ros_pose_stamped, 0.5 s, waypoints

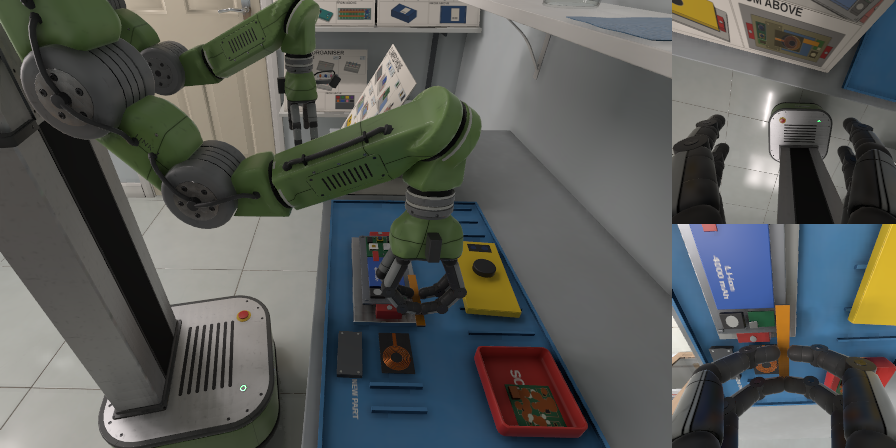R 474 -376 61, -3 -21 -98, 98 -22 1, 6, tips 19 -11 131, 18 11 131, -18 6 130, -18 -6 130. L 372 122 125, 0 0 -100, 0 -100 0, 126, tips 18 74 147, 18 -74 147, -18 -74 147, -18 74 147. Base. Camera 288 -692 465, 16 79 -59, 98 -20 0
right_pose: {position: {x: 0.4741, y: -0.3761, z: 0.0610}, orientation: {x: 0.777, y: 0.621, z: -0.080, w: 0.072}}
right_gripper: {position: 0.0061}
right_thumb: {thumb_x: 0.0188, thumb_y: -0.0108, thumb_z: 0.1310}
right_index: {index_x: 0.0184, index_y: 0.0113, index_z: 0.1310}
right_middle: {middle_x: -0.0184, middle_y: 0.0056, middle_z: 0.1305}
right_ring: {ring_x: -0.0184, ring_y: -0.0058, ring_z: 0.1304}
left_pose: {position: {x: 0.3720, y: 0.1216, z: 0.1251}, orientation: {x: -1.000, y: 0.000, z: 0.001, w: 0.001}}
left_gripper: {position: 0.1261}
left_thumb: {thumb_x: 0.0184, thumb_y: 0.0740, thumb_z: 0.1466}
left_index: {index_x: 0.0184, index_y: -0.0741, index_z: 0.1465}
left_middle: {middle_x: -0.0184, middle_y: -0.0741, middle_z: 0.1465}
left_ring: {ring_x: -0.0184, ring_y: 0.0741, ring_z: 0.1465}
base: {forward: 0.0000, left: 0.0000, turn_left: 0.000}

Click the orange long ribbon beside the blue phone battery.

right_pose: {position: {x: 0.4709, y: -0.2989, z: 0.0560}, orientation: {x: 0.777, y: 0.621, z: -0.081, w: 0.068}}
right_gripper: {position: 0.0000}
right_thumb: {thumb_x: 0.0187, thumb_y: -0.0043, thumb_z: 0.1269}
right_index: {index_x: 0.0184, index_y: 0.0010, index_z: 0.1251}
right_middle: {middle_x: -0.0184, middle_y: -0.0040, middle_z: 0.1246}
right_ring: {ring_x: -0.0184, ring_y: 0.0036, ring_z: 0.1247}
left_pose: {position: {x: 0.3721, y: 0.1219, z: 0.1250}, orientation: {x: -1.000, y: 0.000, z: 0.000, w: 0.000}}
base: {forward: 0.0001, left: 0.0000, turn_left: 0.000}
